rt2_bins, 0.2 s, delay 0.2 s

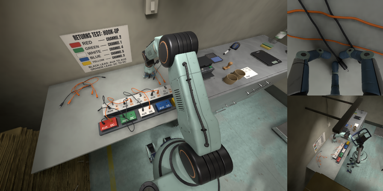R 615 -56 861, 17 -14 -98, -96 19 -19, 22, tips 0 -20 132, 18 10 133, -15 9 130. Base. Camera 38 188 1503, 51 -16 -85, -31 -95 0

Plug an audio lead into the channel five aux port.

0 128 127 128 128 128 128 235 128 130 128 126 127 128 130 126 127 128 128 128
